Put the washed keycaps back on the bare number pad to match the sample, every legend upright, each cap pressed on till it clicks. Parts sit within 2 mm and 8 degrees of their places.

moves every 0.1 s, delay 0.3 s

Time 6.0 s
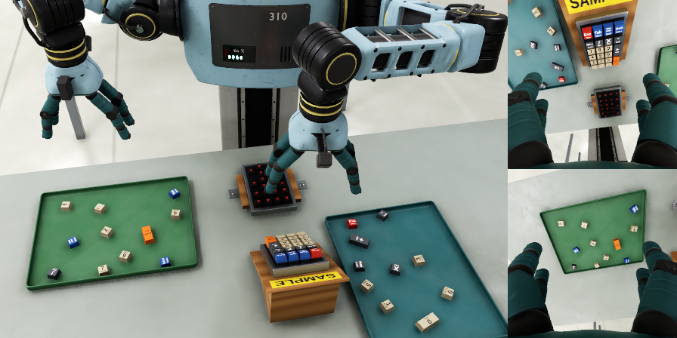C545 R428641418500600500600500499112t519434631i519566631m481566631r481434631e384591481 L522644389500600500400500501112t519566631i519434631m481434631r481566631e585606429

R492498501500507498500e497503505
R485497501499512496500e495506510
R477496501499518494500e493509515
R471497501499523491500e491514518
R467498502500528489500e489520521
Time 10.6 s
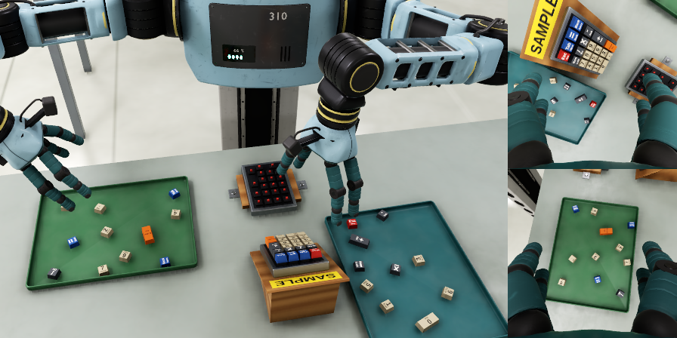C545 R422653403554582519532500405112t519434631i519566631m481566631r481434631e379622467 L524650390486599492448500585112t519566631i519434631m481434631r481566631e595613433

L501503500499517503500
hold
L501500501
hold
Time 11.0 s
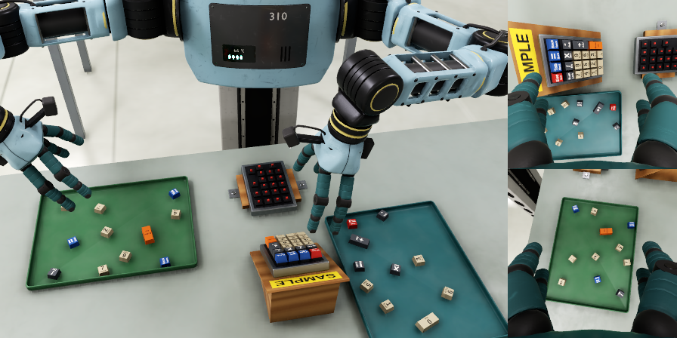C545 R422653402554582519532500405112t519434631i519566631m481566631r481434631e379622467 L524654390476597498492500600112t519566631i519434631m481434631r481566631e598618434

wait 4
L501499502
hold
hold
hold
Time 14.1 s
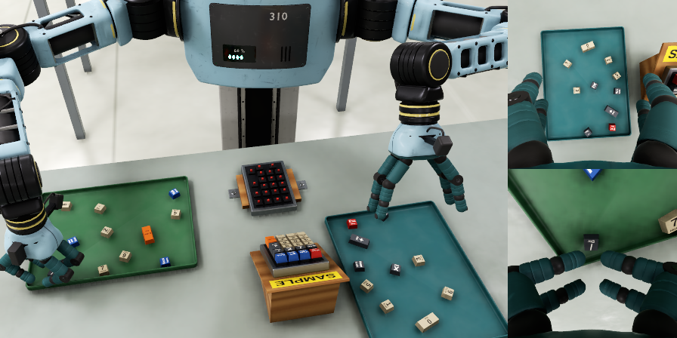C545 R409691374498599488598500480012t519486608i519515608m481515608r481485608e386628453 L564654385506587451401499487112t519566631i519434631m481434631r481566631e621620458

R500499501m500501501r500499501
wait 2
R499505501499501500500 L501501500500502499500t500488500i500512500m500512500r500488500
R498511501499502500500 L502504498502504499500
R498514501 L503508495504507500500t500489500i500511500m500511500r500489500
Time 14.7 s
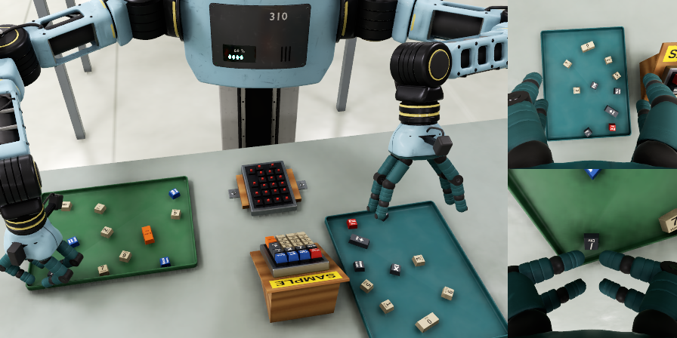C545 R409690374498599488598500480013t519485609i519514609m481515609r481485609e386628453 L564654385506587451401499487112t519566631i519434631m481434631r481566631e621620458

R499512501 L504512492506511500500t500489499i500510499m500510499r500489499
R500508501500501500500 L505516489507515500500t500489497i500511499m500511499r500489499
R500504501t500505500i500495500m500495500r500505500 L506519487509518500500t500489491i500511494m500511494r500489494
L507521486510519500500t500483483i500513487m500513487r500487487
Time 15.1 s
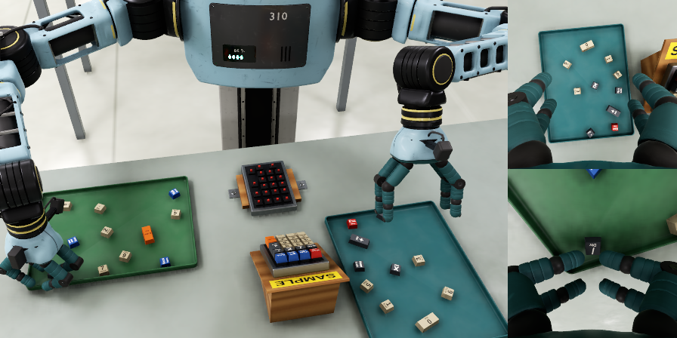C545 R408694373497599488598500478013t519485609i519514609m481515609r481485609e386629453 L564656384504588453400500492090t519553631i519446631m481446631r481554631e621621458

Rt500501500i500499500m500499500r500501500 L507522485510520499500t500485484i500517483m500517483r500484483
Rt500501498i500497497m500498498r500502498 L507522484509520498500t500489488i500514485m500514485r500486485
L507522484509520498500t500491493i500510489m500510489r500490489
Rt500504498i500495497m500496498r500504498 L507521484509520497500t500491497i500508494m500508494r500492494
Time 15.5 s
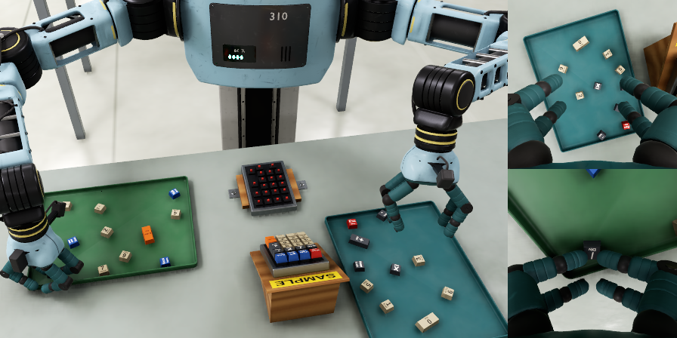C545 R408695373497599488597500478008t519488610i519512610m481511609r481489609e386630453 L566662380496593463401500512055t519533619i519462623m481462623r481538623e620622457

L507521484509520496500t500490499i500508497m500508497r500492497
R500499501i500496499 L507521484509520496500t500495499i500509498m500510498r500490498
R500498501 L507522483509520495500t500499500i500502499m500502499r500498499
R500495501t500503499i500495499 L507522483508520495500t500496497i500507496m500506496r500494496
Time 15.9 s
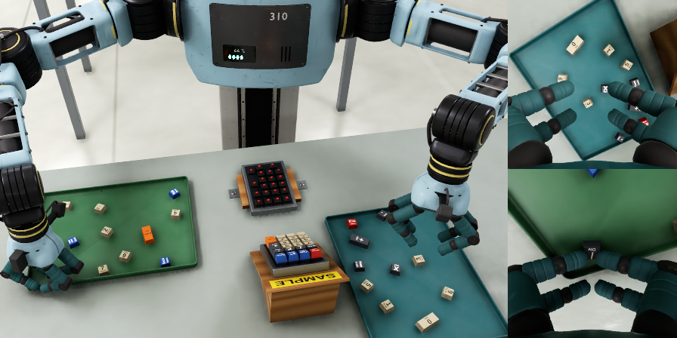C545 R408695373497599488597500478006t519489608i519511608m481509607r481491607e386630453 L568670375491596475406500534029t519521609i519476610m481476610r481525610e618624452

R501492501i500495497m500498499r500502499 L507521483508520494500t500498500i500504500m500504500r500496500
R505487503t500504498i500494497m500497499r500503499 L507521483507520494500t500497498i500506497m500506497r500494497
R513484507500499500500t500505497i500493495m500497498r500503498 L507521483507520493500t500500501i500501501m500501501r500499501
R526482513500497500500i500492495m500497498r500503498 L507521482507520493500t500497499i500504498m500504498r500496498
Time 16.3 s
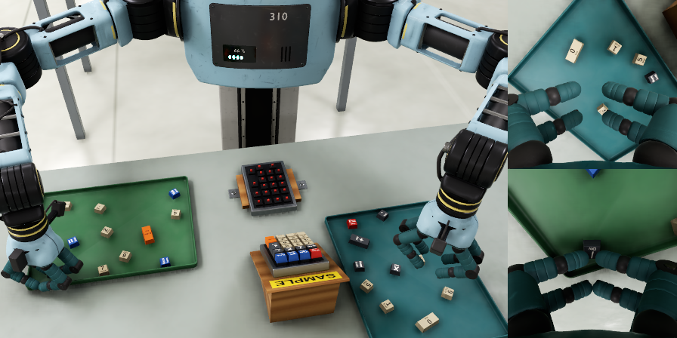C545 R408694373497599488597500478006t519489609i519511609m481508607r481492607e386630453 L571677369491599487416500555016t519516608i519483608m481483608r481518608e612626445

R540482519500495500500e500493499 L507521482506520492500t500501501i500499501m500499501r500501501
R553482525500494500500m500498499r500502499e501493498 L506519483505519492500i500499502m500499502r500501502
R563482529500493500500t500504498i500493496m500499500r500501500e504491493 L506517486504517493500i500498502m500498502
R568487533501492500500i500494496 L504513489503513494500
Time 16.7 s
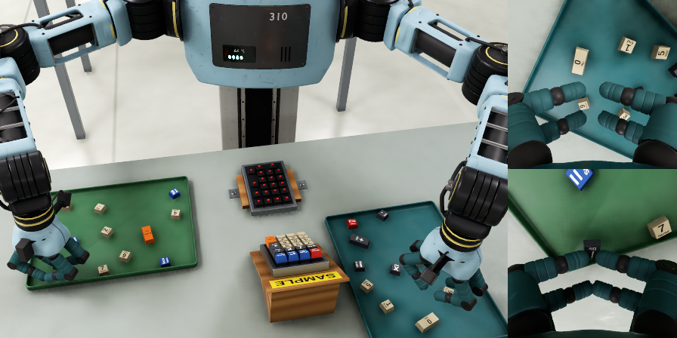C545 R413690376497599487598500479006t519489609i519511609m481506606r481494606e386629454 L573684363497600498431499572011t519513608i519487607m481487607r481513607e604627437

R570493534501492500500t500503498 L503509493502508496500
R571497534501492500500i500495496m500501500r500500501 L502505496500505497500
R571499534500492499500t500502499i500495497
R571500534500492499500i500496497r500499500
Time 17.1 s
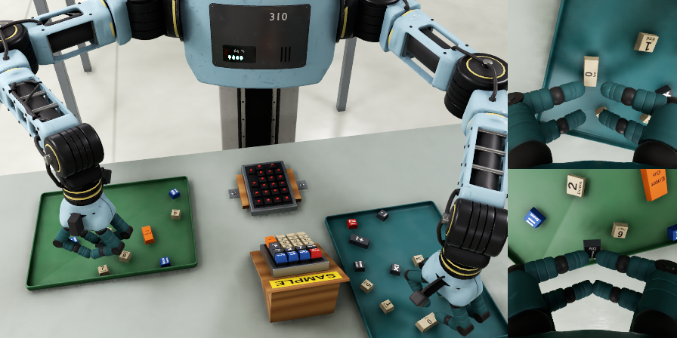C545 R433685385498599487599501487006t519489609i519511610m481507607r481493607e386626453 L575690359504600504445499583014t519515608i519485609m481485609r481515609e595629431

R571500534501492499500
R571500534501492499500e533500468
R571500534501492499500e538499467
R570500534500492499500e544498467
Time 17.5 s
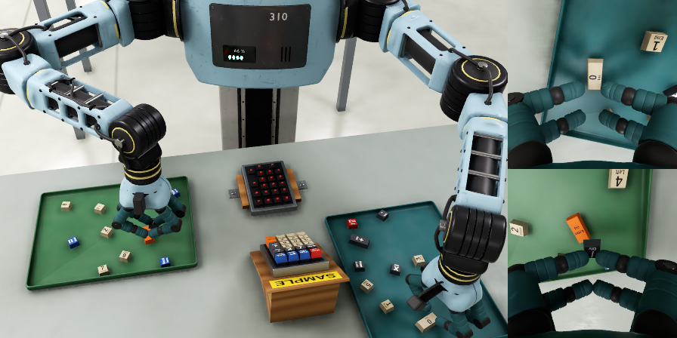C545 R455684395498599486600501495006t519489609i519511610m481508607r481493608e391626446 L575691358506600503447500585014t519515608i519485609m481485609r481515609e593629430

R570500534500491499500i500495497
R570499534500491499500r500501500
R569499534500492499500
R565501532500493499500
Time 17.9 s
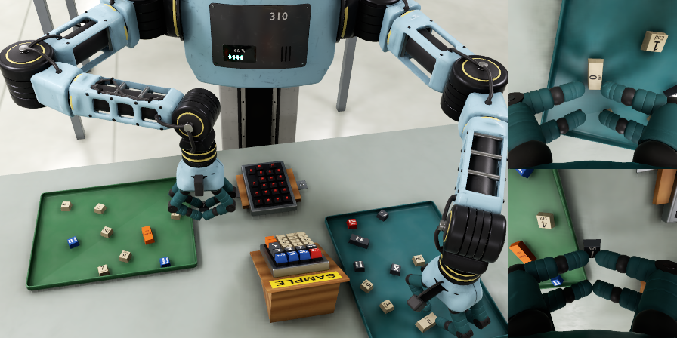C545 R478684406500599487600501504006t519489609i519511609m481508607r481492607e403626436 L576691358506600503447500585014t519515608i519485609m481485609r481515609e593629430

R557503528500493499500
R544504522i500496497
R530504515500496499500
R516503509r500499500
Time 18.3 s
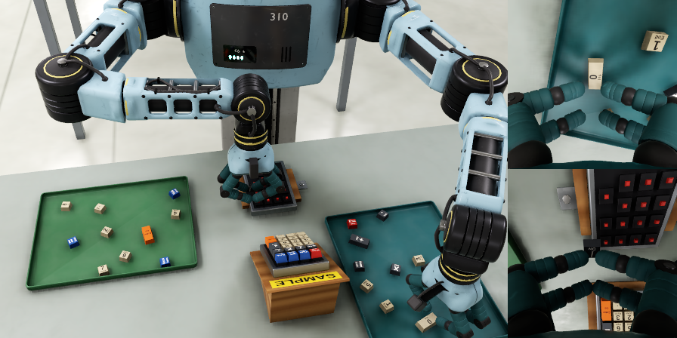C545 R500685416501599487599501513006t519489610i519511609m481508607r481493607e421627427 L576691358506600503447500585014t519515608i519485609m481485609r481515609e593629430

hold
hold
hold
Rr500501500
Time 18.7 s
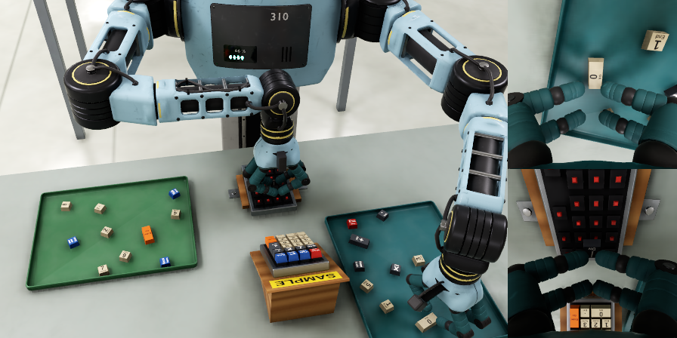C545 R510686421501599487599501517006t519489610i519511609m481508607r481492607e432628424 L576691358506600503447500585014t519515608i519485609m481485609r481515609e593629430

hold
Rt500503498
hold
R498500501 L498498502
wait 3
Rm500500501 L499499501
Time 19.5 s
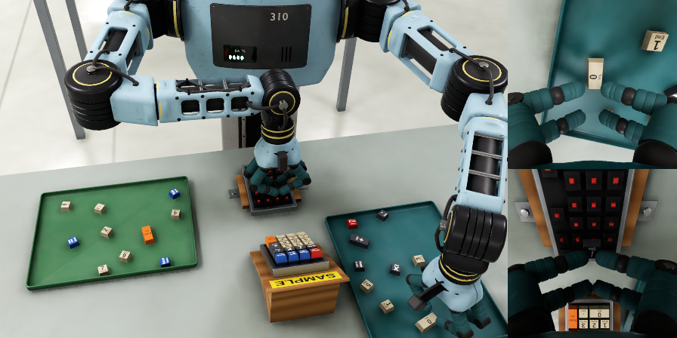C545 R510686421502599487598500517006t519489610i519511609m481508607r481493607e433628424 L576691358506600503447500585014t519515608i519485609m481485609r481515609e593629430

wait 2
R501504501t500502499r500499500 L499505502501501500500
R502509501500501500500 L498511503
R502511501i500497498 L498514503
R501510501 L499512503500501500500
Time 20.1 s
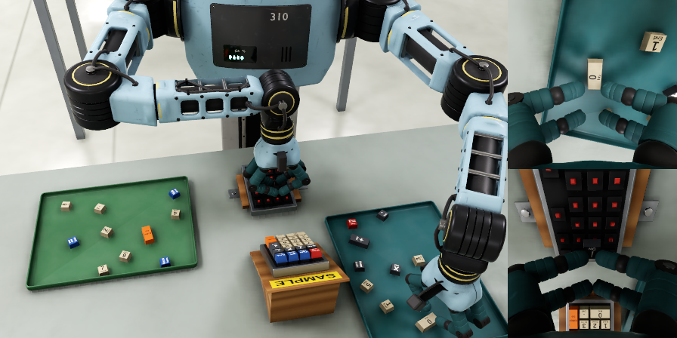C545 R510686421502599487598500517006t519489610i519511609m481508608r481493608e433628424 L575691358506600503447500585014t519515608i519485609m481485609r481515609e593629430

L500508502
Lt500496501i500505500m500505500r500495500
R499499501t500501500i500499500
R499496501t500499500i500501500m500501500r500499500 L499500501t500495500
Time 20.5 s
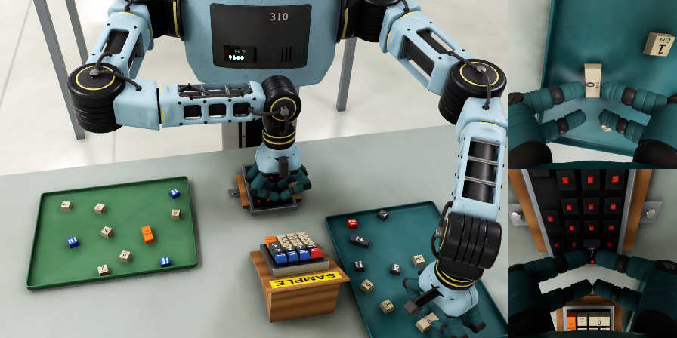C545 R511689421502599487599500516006t519489610i519511609m481508608r481492608e434630424 L575695358506600504448499586014t519515608i519485609m481485609r481515609e592631430

R499494502t500497500i500503500m500503500r500497500 Lt500498498i500503497m500503498r500497497
R499494503t500501499i500500499m500496501r500504501
Rt500501499m500496501r500504501 Lt500497498i500506497m500503498r500496498
R499499502i500499500r500504501 Li500505498
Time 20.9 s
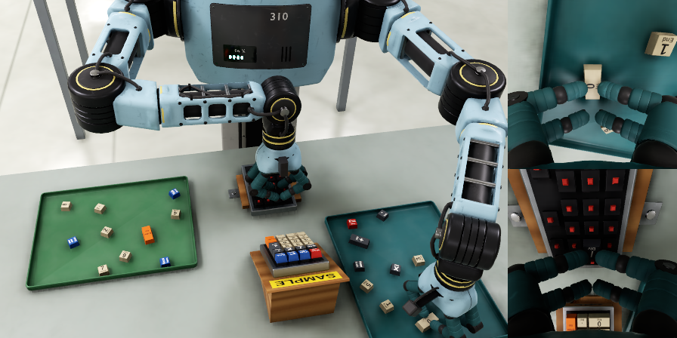C545 R511689421502599487599500516006t519488610i519511609m481508608r481491608e434630424 L575695358506600504449500586008t519512610i519488610m481490609r481511609e592631430

R499501501t500503498i500497498m500498498r500502498 L499498502
R499504501t500507495i500490493m500491492r500509492 L499497502
R499507500t500504501i500496501m500498500r500503500e500500500 L499495502
R499509501t500503502i500497502r500502501 L499492502t500497499i500505498m500502500
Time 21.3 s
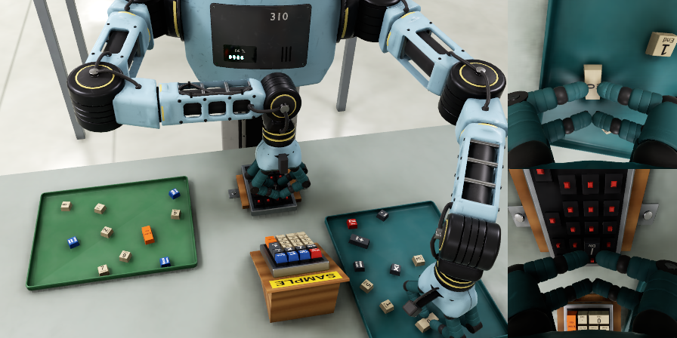C545 R511688422502599487599500516006t519489609i519511609m481507610r481493609e433630424 L575696358505600504449500586007t519512608i519489608m481492607r481507607e592631430

R499509501t500503502i500498503 L496487506i500505497m500502499r500498499
Rt500503498i500494496m500492494r500508494 L492484511500501500500t500496498i500506497m500503499
R499507501t500507494i500488490m500485487r500514487 L485482521500502500500t500495497i500507496m500503498r500497498
R500505501t500510492i500484486m500481482r500518483 L479482531501504500500r500497498
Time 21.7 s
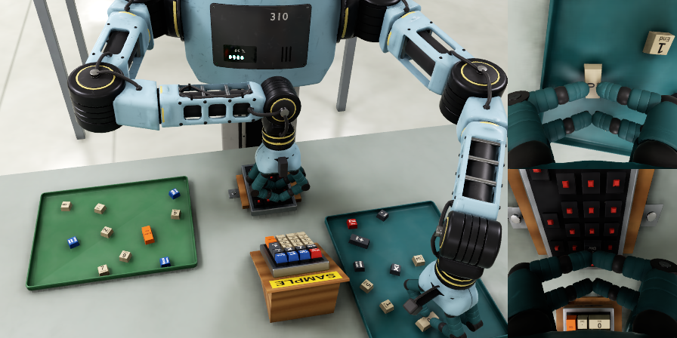C545 R511690422502599487599500516000t519494608i519507608m481507610r481494610e434630424 L575694358506600504449500586006t519511609i519489609m481493607r481507607e592631430

R500498501i500485488m500482483r500517484 L471481542501505500500r500498499e523489514
R498490501i500486489 L466482550501506500500t500497498i500506496m500501499
R492486501m500483484 L464487555501506500500i500505497m500501500r500499500
R482485500500501500500t500508494r500516485 L463493557501506499500t500498499m500500501r500500501
